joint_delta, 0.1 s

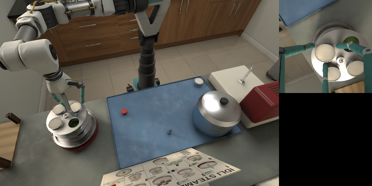R joints 122 80 -114 78 -87 96 -122, 476 -569 168, 0 0 -100, 49 -87 0, 63, tips 0 -39 199, 33 19 200, -33 18 199. Torso joints 343. Base. Camera 922 -424 734, -58 21 -79, 36 93 -1

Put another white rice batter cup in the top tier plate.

R509497507499499516502502t500500500i500500500m498502500 B500500500
